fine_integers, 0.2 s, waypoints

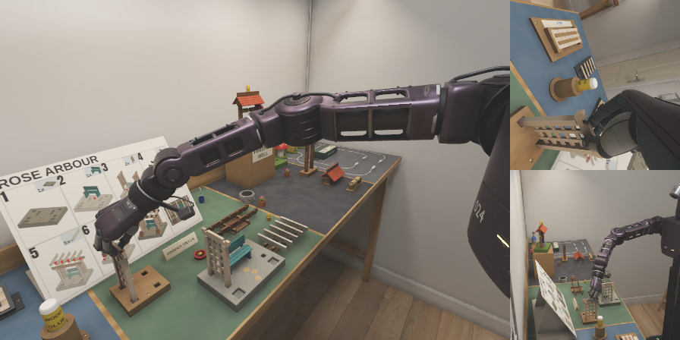R 696 28 141, 48 -13 -87, 32 95 4, 1, tips 13 32 104, 20 46 105, 6 46 105, -8 34 54, -18 33 49. Base. Camera 281 322 471, 34 -86 -38, -94 -35 -3
69560,2804,14086,4432,25842,-639,129,1291,3219,10421,2014,4620,10517,561,4598,10526,-814,3360,5370,-1802,3296,4878,0,0,0

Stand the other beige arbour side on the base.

69560,2804,15586,4280,25836,-733,21,1491,4919,9721,1814,3720,10217,461,3698,10126,-813,3360,5088,-1748,3296,4573,-3,15,1
